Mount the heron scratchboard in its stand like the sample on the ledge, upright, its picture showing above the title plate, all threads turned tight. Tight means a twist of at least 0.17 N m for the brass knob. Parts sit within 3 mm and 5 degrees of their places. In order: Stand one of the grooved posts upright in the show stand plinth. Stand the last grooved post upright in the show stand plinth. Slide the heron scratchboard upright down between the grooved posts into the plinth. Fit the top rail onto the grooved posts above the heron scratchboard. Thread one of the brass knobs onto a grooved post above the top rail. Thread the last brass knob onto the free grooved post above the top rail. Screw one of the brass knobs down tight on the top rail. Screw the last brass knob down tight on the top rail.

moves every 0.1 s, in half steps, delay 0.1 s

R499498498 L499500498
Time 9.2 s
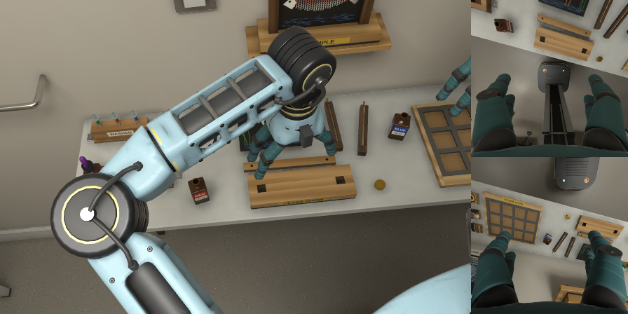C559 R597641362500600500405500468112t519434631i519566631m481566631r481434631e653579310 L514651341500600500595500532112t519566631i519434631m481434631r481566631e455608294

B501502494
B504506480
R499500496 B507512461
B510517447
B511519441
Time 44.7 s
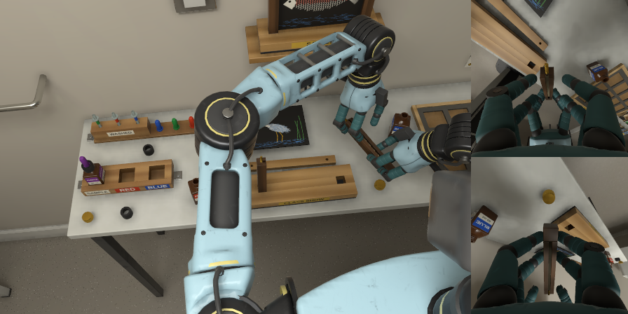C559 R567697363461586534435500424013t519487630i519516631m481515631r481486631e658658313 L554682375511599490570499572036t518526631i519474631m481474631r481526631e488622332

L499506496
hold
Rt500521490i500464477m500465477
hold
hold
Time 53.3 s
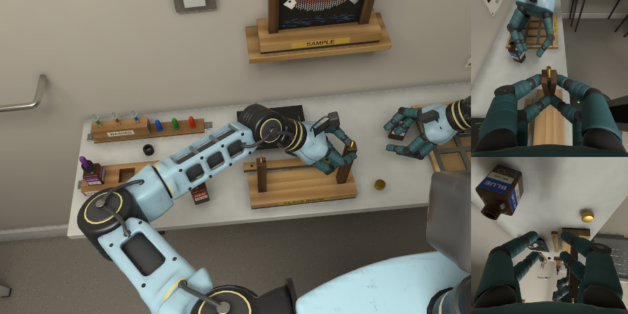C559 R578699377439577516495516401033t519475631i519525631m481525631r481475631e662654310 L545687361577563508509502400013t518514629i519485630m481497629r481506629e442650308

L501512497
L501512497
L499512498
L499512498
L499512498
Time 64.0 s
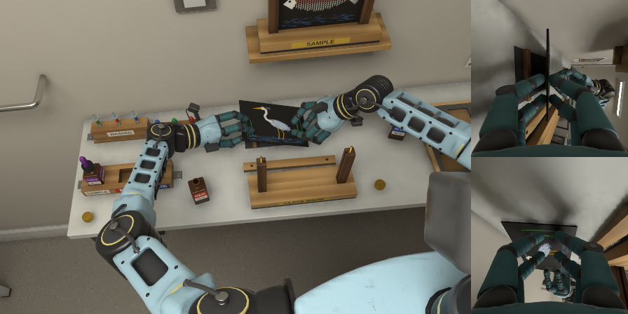C559 R528715398438577516495516401014t519485631i519515631m481515631r481485631e615666333 L492709396587533538534406502004t518506631i519486631m481489631r481506631e446663304

Lt500477484i500533478m500534476r500468476
Lt500478485i500531479m500533477r500470477
Lt500479486i500531480r500471478
hold
Ri500501501
hold
hold
Ri500501500 L499500498
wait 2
R503496497
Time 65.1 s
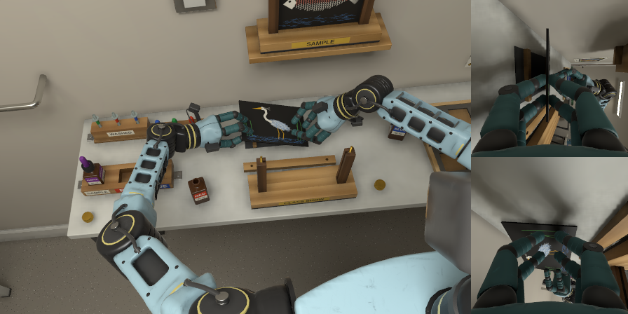C559 R528715398438577516495516401014t519485631i519515631m481515631r481485631e615666333 L492710396587533538534406502000t518503630i519491629m481491630r481504629e446663304

R507490495
R515476490
R525460486i500499500
R529454485i500499500
R525458486
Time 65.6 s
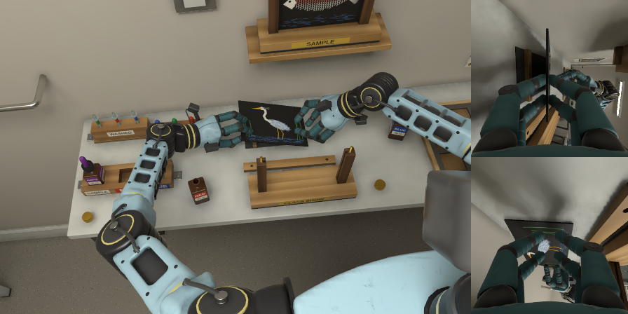C559 R530711397438577516495517402014t519485631i519516631m481515631r481485631e618666333 L492710396587533538534406502000t518503630i519491630m481491630r481504629e446663304

R517472489
hold
R505494496
hold
hold
Lt500480487m500533477r500471480
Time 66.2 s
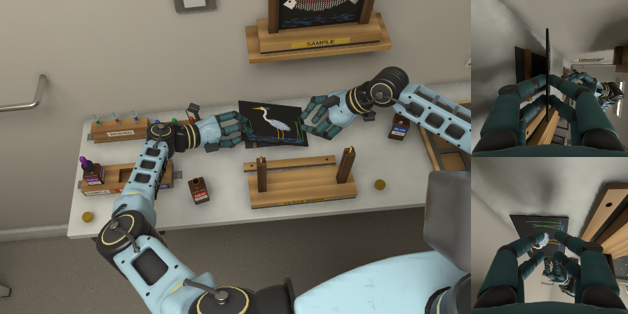C559 R533707395438577516495517402014t519485631i519515631m481515631r481485631e623664333 L492710396587533538534406503000t518503630i519491630m481491630r481504629e446663304

R501498497t500495500i500505500m500505500r500495500
R502488493
R501474487499500498500 L501496497
R504446475498500494500 L500492496
R504420466497498491500 L502484493
R504392458495496487500 L505472485506502500500
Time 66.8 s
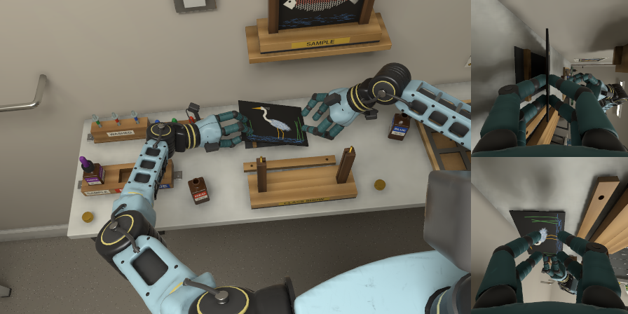C559 R533702393440578516495516401023t519480631i519520631m481520631r481480631e624663333 L492709396587533538534406503000t518503630i519491629m481491630r481504630e446663304

R500376453493496486500 L510456475515508499500
R495362457492494484500 L515440460531514497500
R495358463491494482500 L522428449545520496500
R495354474491494482500 L526422439559524493500
R495352481493494481500 L529420436567526492500
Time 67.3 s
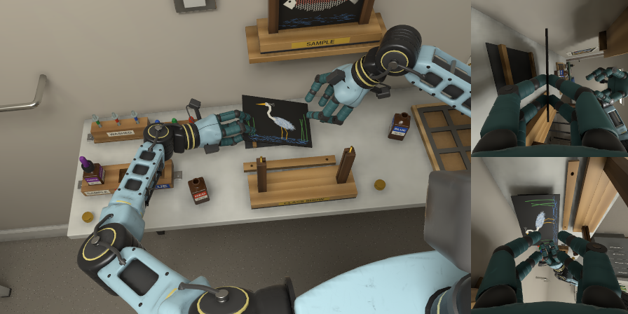C559 R533676385448585510500512401023t519480631i519520631m481520631r481480631e624652339 L495699390590525536533407483000t518503630i519491629m481491630r481504630e440661298

R498350484494494483500 L527420434573526490500
R500350483494496483500 L523420436575524489500
R501356474493496486500 L517422438577520488500e489508466
R501364461493496486500 L514422439576516487500
R493384441492494484500 L507422440578514486500
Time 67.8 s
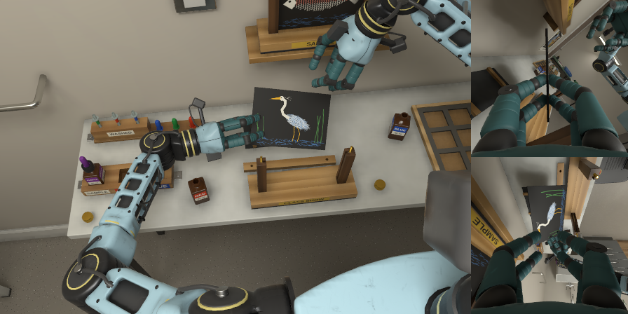C559 R533646381459591504504507400023t519480631i519520631m481520631r481480631e615633344 L500682377596504528522428434000t518503630i519491629m481491630r481504630e436663288

R485410420493494481500e473414495 L507426440577512484500
R478446408494494483500e485420493 L511432438578508481500e517544466
R476476407494496485500e497432491 L519438437578506479500i500531479m500533475r500471479e545578460
R482496423494496489500e495460493 L526448437571502480500e580610457
R489506447495498493500 L526458443562498483500e607618460
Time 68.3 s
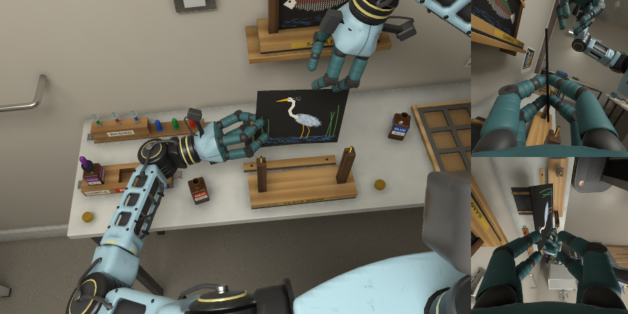C559 R529631365470595499508502400023t519480631i519520631m481520631r481480631e610617344 L502667364597480517511473404000t518503630i519491629m481491630r481504630e437668280

R493508470 L520474456546496487500e605598472
L515484471531496491500e586570485
L509492484517500494500e559540497
R500500496 L505496492e537524503
hold
